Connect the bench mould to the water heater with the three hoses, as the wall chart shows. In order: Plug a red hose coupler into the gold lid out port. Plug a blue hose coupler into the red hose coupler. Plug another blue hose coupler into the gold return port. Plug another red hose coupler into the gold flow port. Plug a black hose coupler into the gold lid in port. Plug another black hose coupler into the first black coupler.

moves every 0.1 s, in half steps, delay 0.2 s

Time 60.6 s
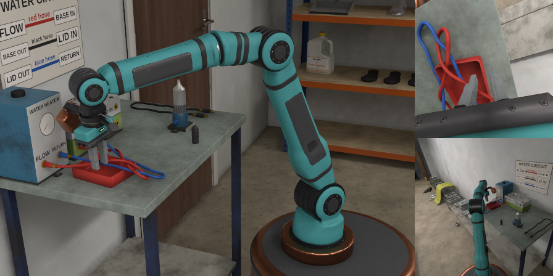C522 R424664604501600509449508414025

hold
hold
hold
hold
R502500502
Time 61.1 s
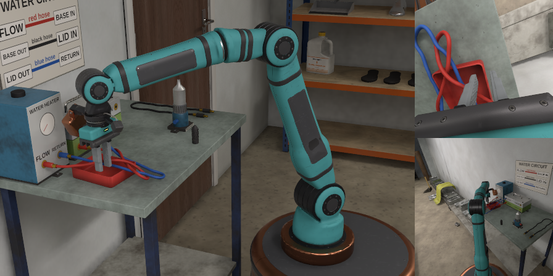C522 R425666605501600500448500414025

R500516502500500502500
R500536502
R500550502
R498552502
R500538502
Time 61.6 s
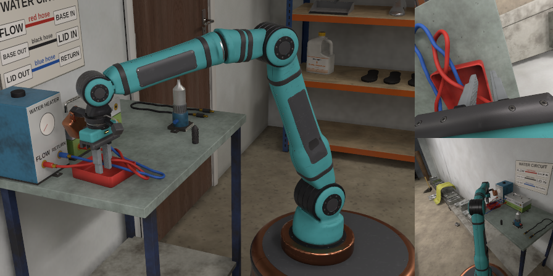C522 R425668605500600500448500414025

R500522502
R502506502
hold
hold
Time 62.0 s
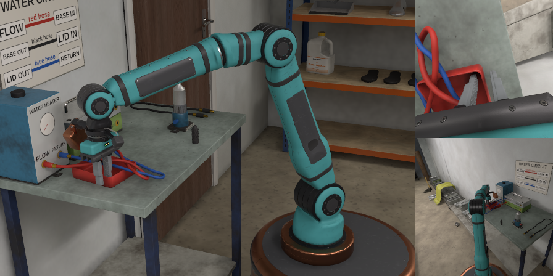C522 R424676605500600500448500414025

R502498502500500502475
hold
hold
hold
